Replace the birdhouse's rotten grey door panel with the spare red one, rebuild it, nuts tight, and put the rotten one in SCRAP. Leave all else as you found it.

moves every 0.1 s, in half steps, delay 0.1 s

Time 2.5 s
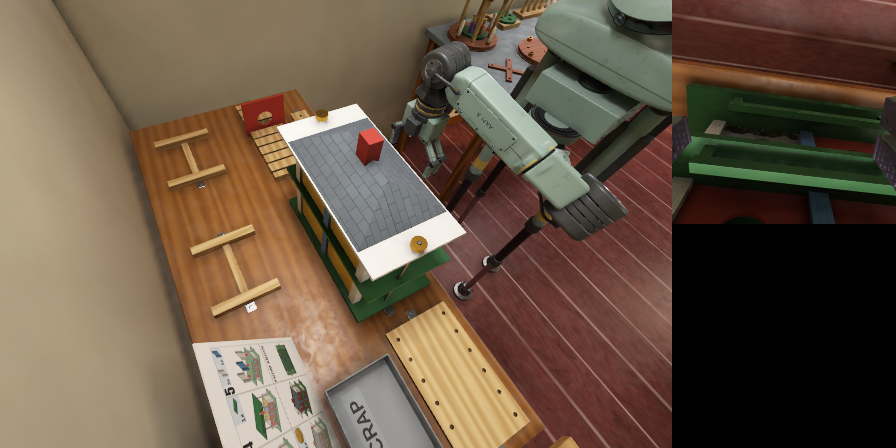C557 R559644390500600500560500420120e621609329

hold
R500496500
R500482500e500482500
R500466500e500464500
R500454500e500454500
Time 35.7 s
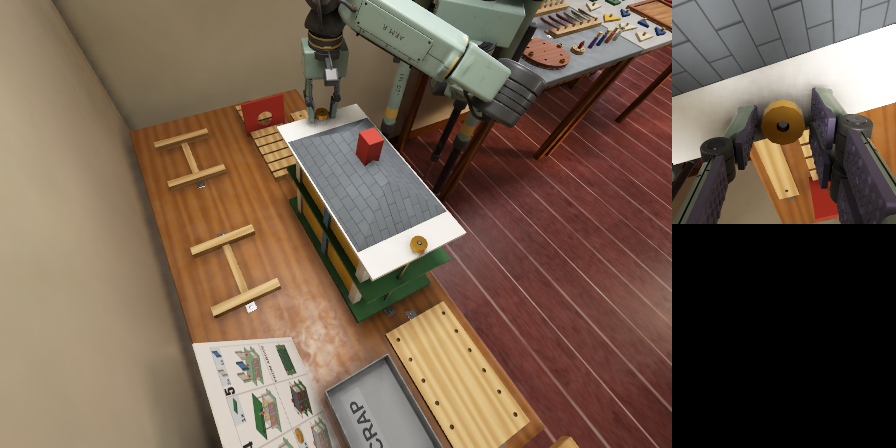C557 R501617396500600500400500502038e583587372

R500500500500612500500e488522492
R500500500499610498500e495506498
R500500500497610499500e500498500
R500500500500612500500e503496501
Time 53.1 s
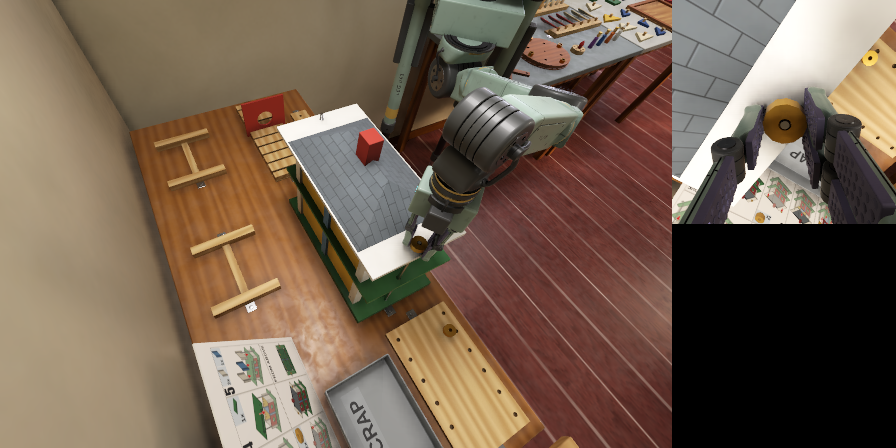C557 R547619314500600500592500462028e608591371

R504500498500392500500
R504500498500388500500
R504500498500388500500
R504500498500388500500
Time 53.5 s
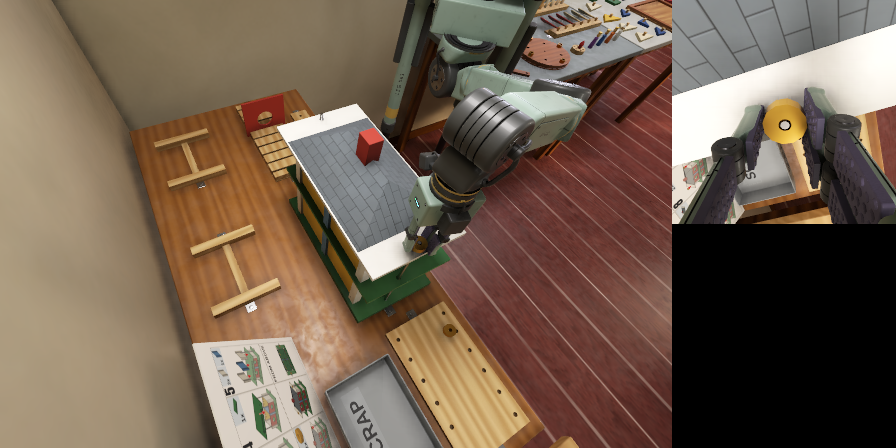C557 R547618314500600500592500539027e609588372

R504500498500388500500
R504500498500386500500
R502500499500388500500
R502500499500388500500
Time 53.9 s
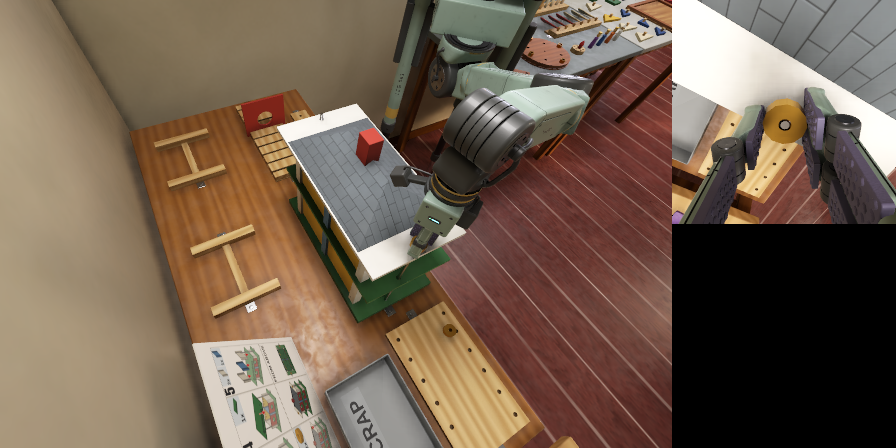C557 R547618314500600500533500594027e608586374

R502500499500388500500
R503500501500392500500
R503500501500388500500
R502500499500390500500
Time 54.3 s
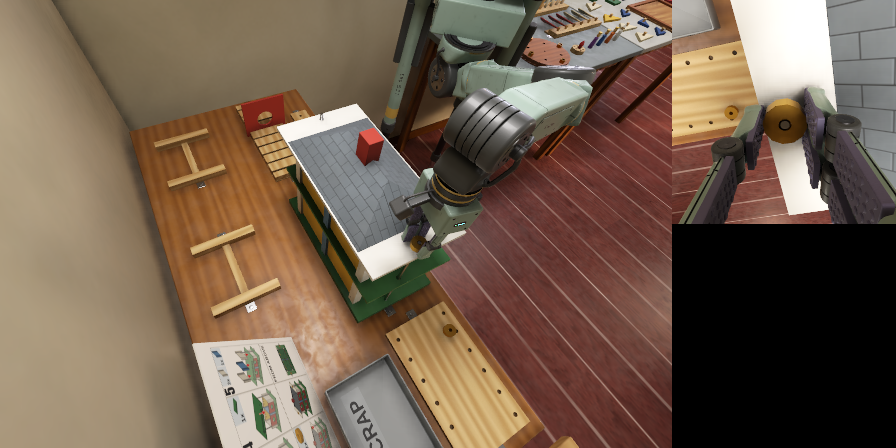C557 R547618314500600500452500588027e608582375

R502500499500388500500e499496503
R500500500500390500500
R500500500500390500500e499504498
R500500500500390500500
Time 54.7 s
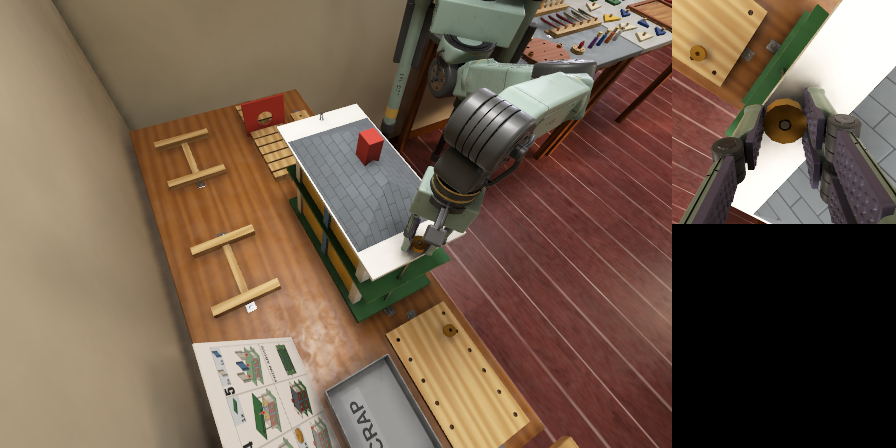C557 R547618314500600500405500532027e608581376

R500500500500390500500
R500500500500388500500e501502497
R500500500500388500500
R501500497500390500500e500500500
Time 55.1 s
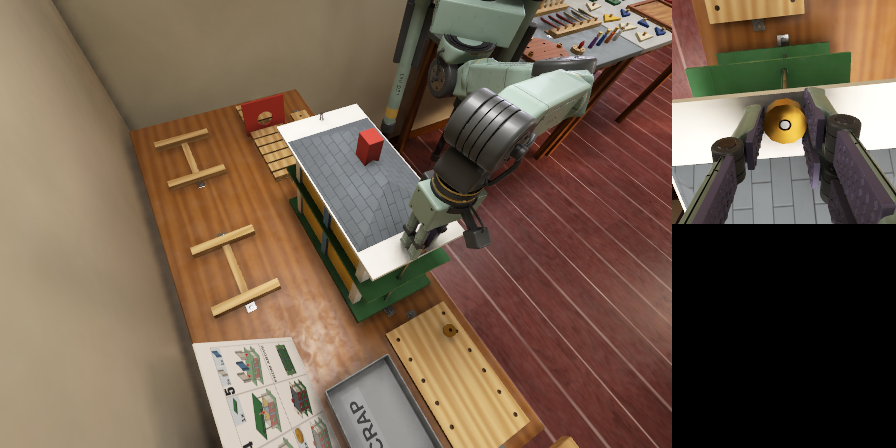C557 R547618314500600500412500452027e608581376

R501500497500388500500e499506498
R501500497500390500500
R501500497500390500500
R501500497499398498510
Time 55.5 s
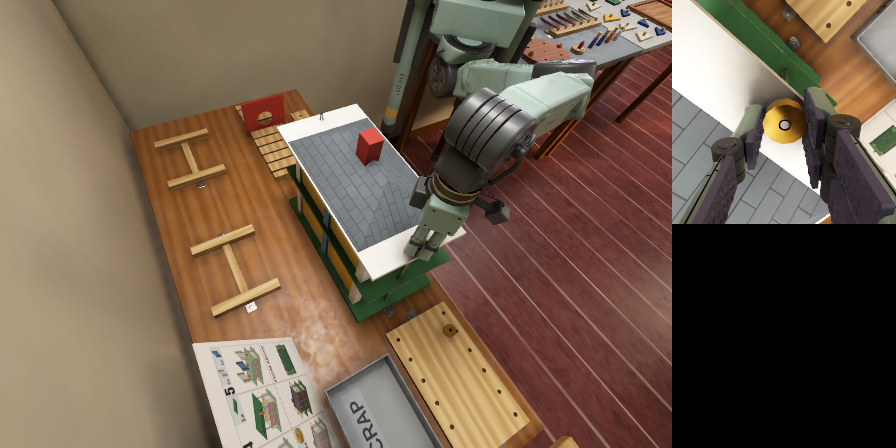C557 R547618314500600500487500401027e608580377

R501500497499434498500
R499500498500482500500
R498500501500540500500
R500500500500586500500
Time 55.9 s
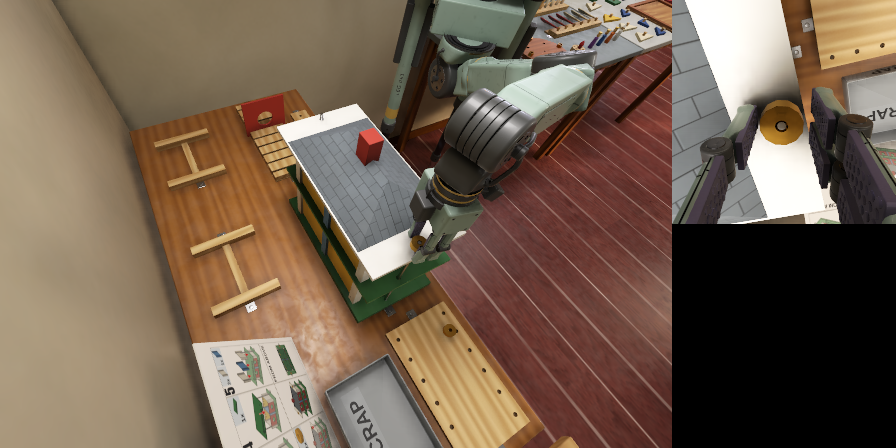C557 R547618314500600500522500402038e608579377

R500500500500608500500
R500500500500610500500
R500500500500612500500
R500500500500608500500
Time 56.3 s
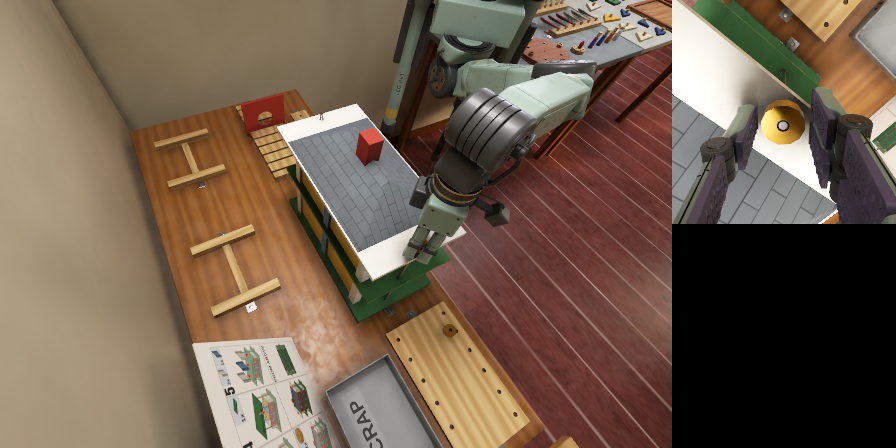C557 R547618314500600500454500411038e608582375

R500500500500608500500
R500500500500610500500
R500502500500612500500
R500500500499612498500
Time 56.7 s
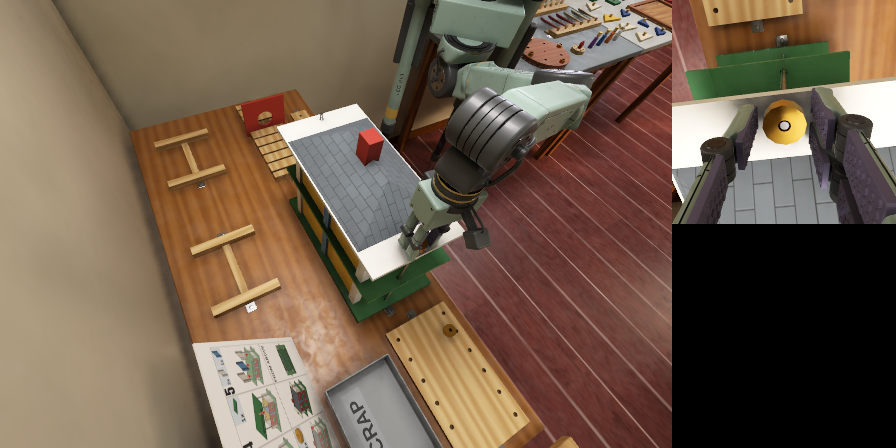C557 R547618314500600500404500473038e609586374

R500500500499610498500
R500500500500612500500
R500500500500608500500
R500500500500610500500
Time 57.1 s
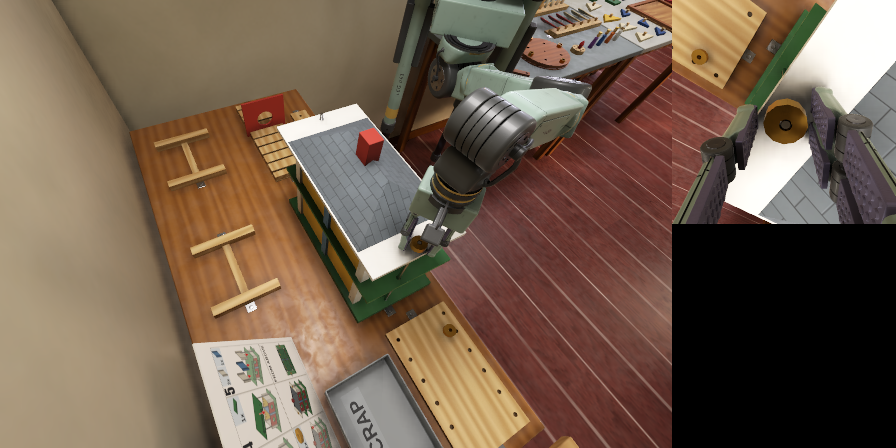C557 R547618314500600500416500554038e608588372

R500500500500610500500
R500500500500612500500
R500500500500610500500
R500500500500608500500
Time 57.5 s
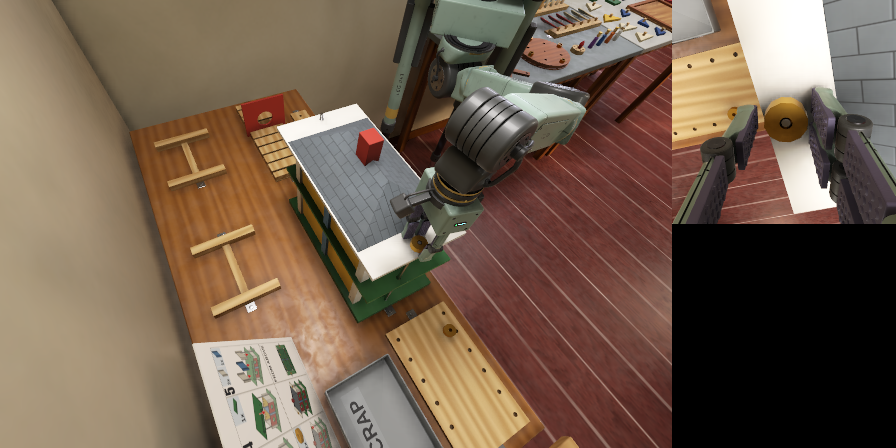C557 R547618314500600500494500600038e608591371

R500500500499612498500
R500500500499610498500
R500500500500610500500e501494502
R500502500502610499500
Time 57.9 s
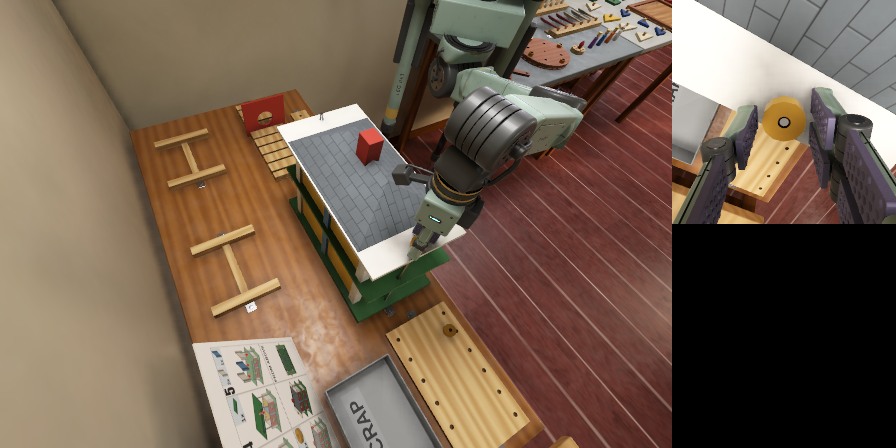C557 R547618314500600499562500578038e608593370

R500500500500610500500
R498500501500610500500
R500500500500612500500
R500500500500604500486
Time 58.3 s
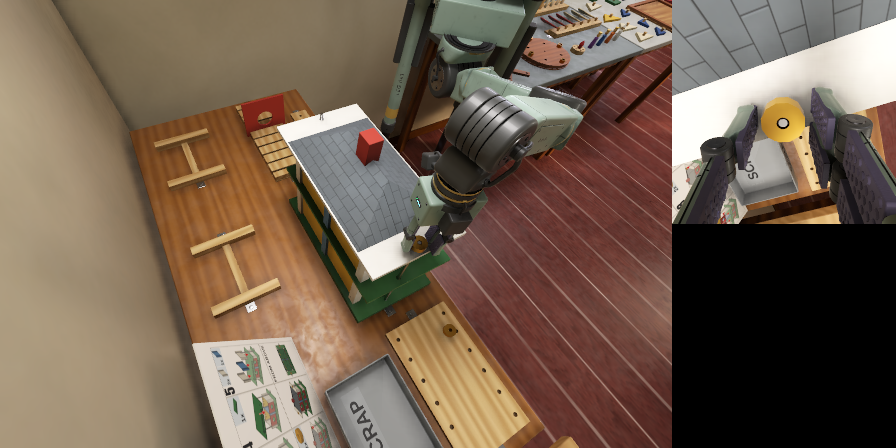C557 R547618314500600500600500506038e608593370

R500500500500564500500
R500500500500524500500
R500500500499506498500
hold
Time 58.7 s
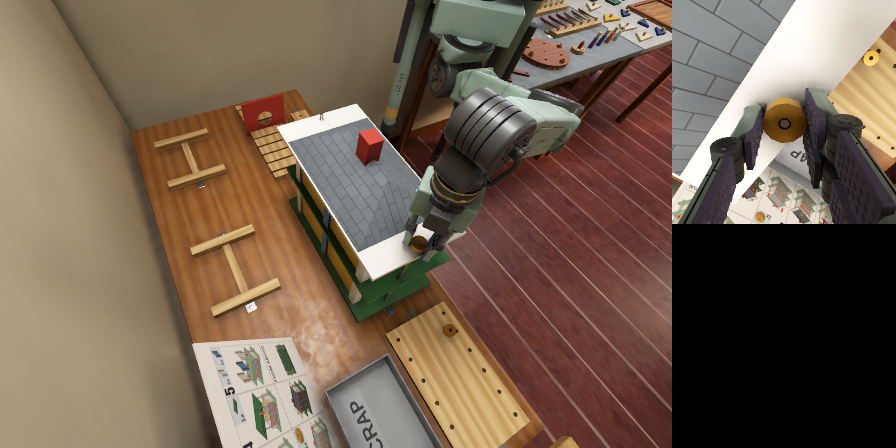C557 R547618314499600500590500456028e608594370

hold
R504500498500452500494
R504500498500406500500
R504500498500388500500
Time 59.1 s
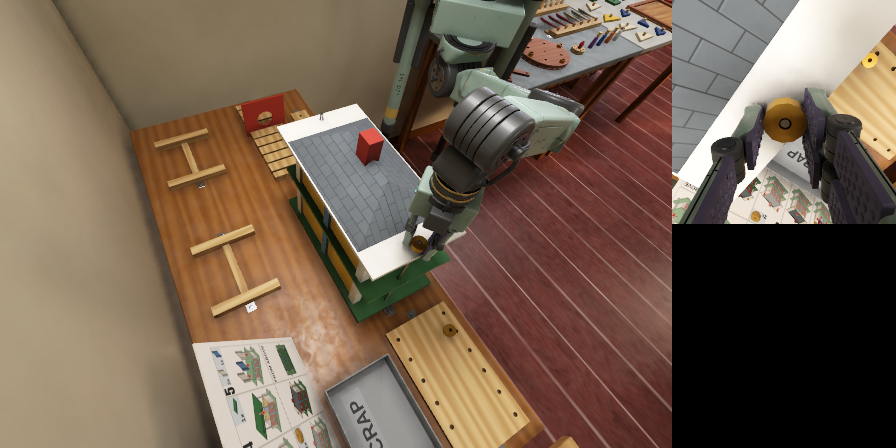C557 R547618314500600500595500468028e608594370

R503500501500388500500
R503500501500386500500
R503500501500386500500
R503500501500386500500
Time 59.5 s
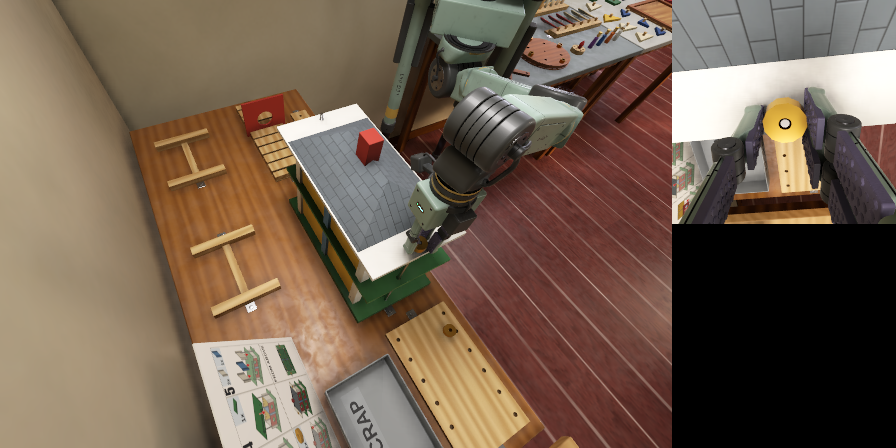C557 R547618314500600500588500548028e608592371

R503500501500386500500
R503500501500388500500
R503500501500386500500
R500500500500386500500
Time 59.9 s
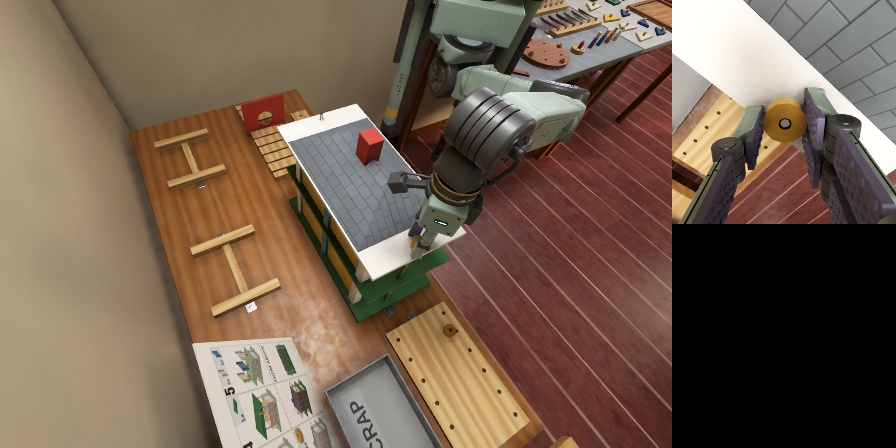C557 R547618314500600500524500597028e608589372

R500500500500386500500
R500500500500386500500
R500500500500388500500
R500500500498388501500
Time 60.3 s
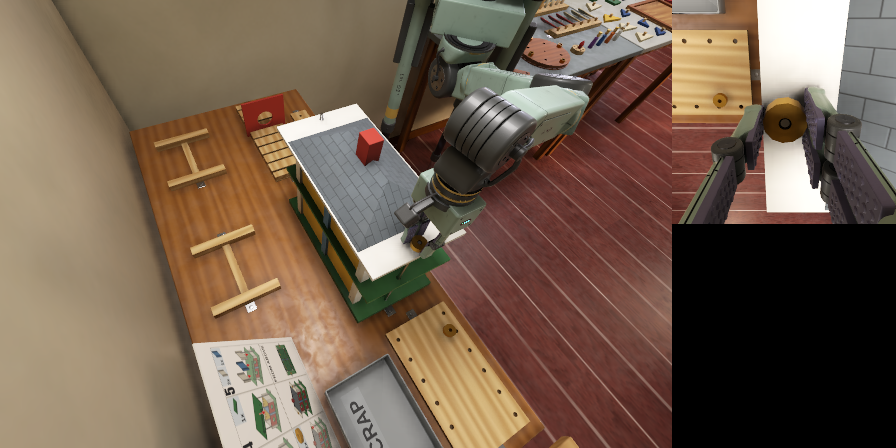C557 R547618314500600500434500575028e608586374

R500500500498392501500
R499500498500392500500
R499500498500390500500
R499500498500390500500
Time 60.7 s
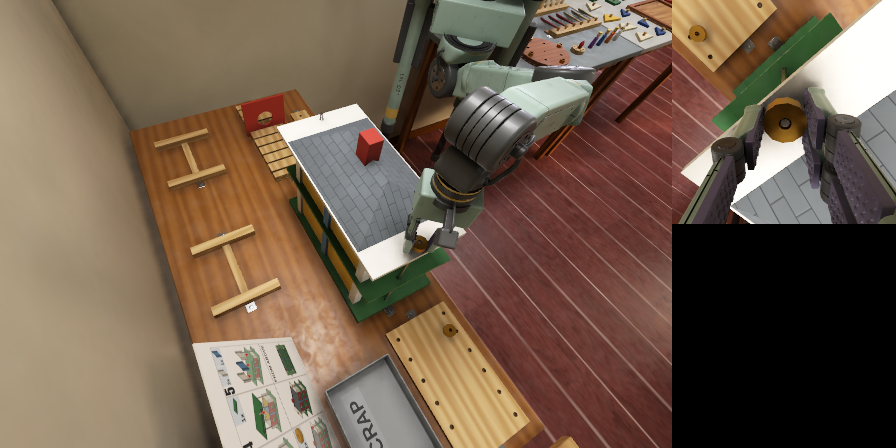C557 R547618314500600500401500512028e608583375

R501500497500390500500
R501500497499390498500e500502500
R501500497499390498500
R501500497500390500500e499502498
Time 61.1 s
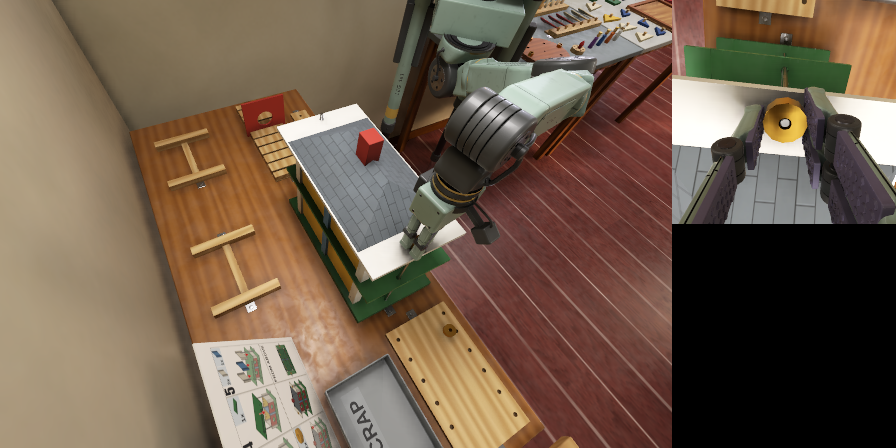C557 R547618314500600500425500434028e608581376

R501500497499388498500e499504498
R501500497499388498500
R503500497500396500510
R503500497500434500500
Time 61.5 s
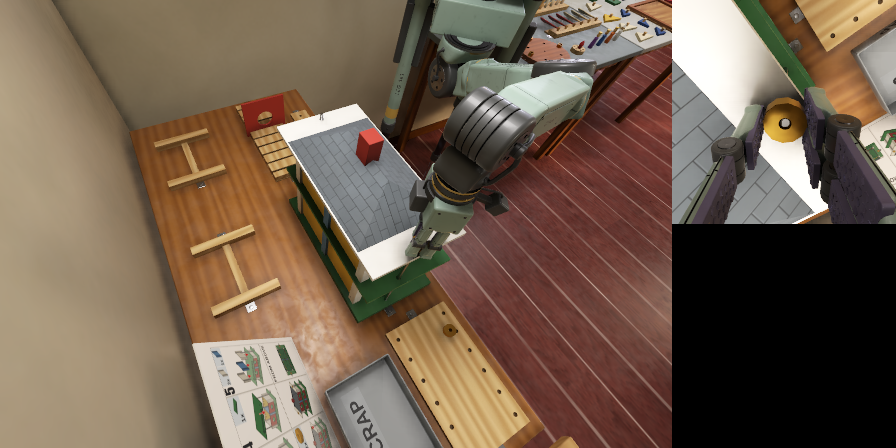C557 R547618314500600500507500400028e608580376

R504500498499480498500
R500500500499540498500
R498498501500588500500
R500500500500606500500
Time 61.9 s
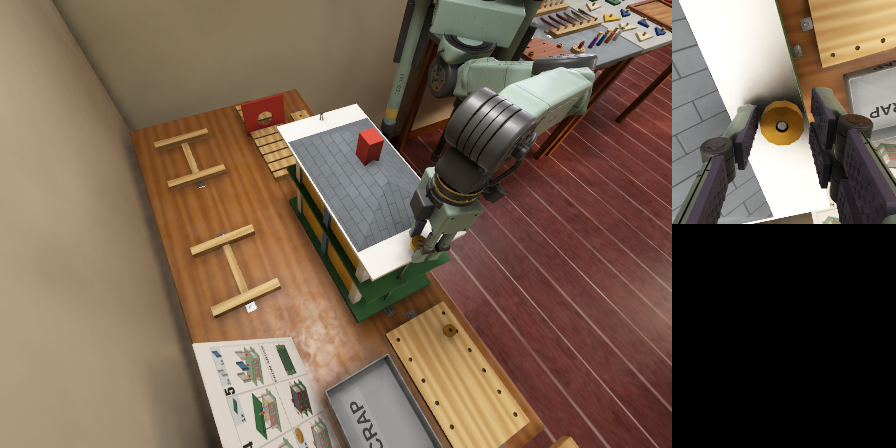C557 R547618314500600500505500400038e608581376

R500500500500610500500
R500500500500610500500
R500500500500612500500
R500500500500608500500
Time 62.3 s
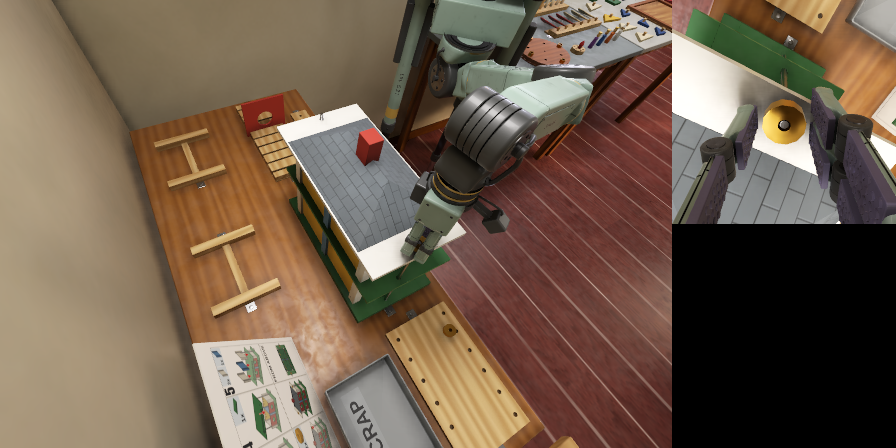C557 R547618314500600500436500423038e608584375

R500502500500612500500
R500500500500610500500
R500500500500608500500
R500500500500608500500
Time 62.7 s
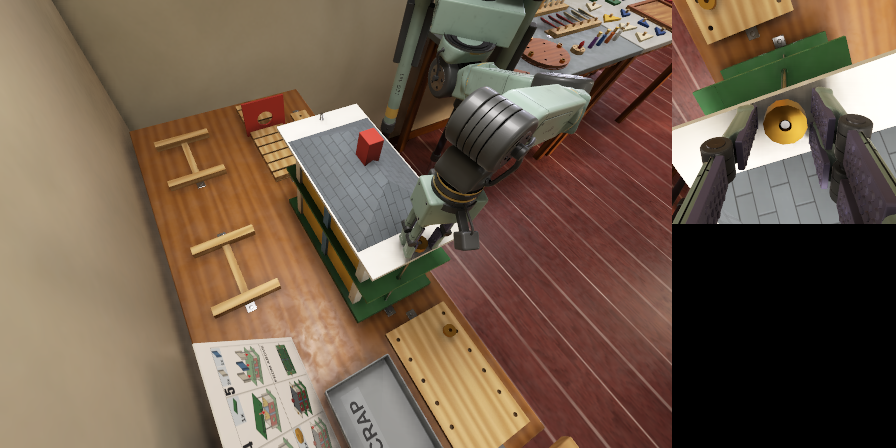C557 R547618314500600500400500495038e609587373

R500500500500612500500
R500500500499612498500
R500500500500610500500
R500500500500610500500
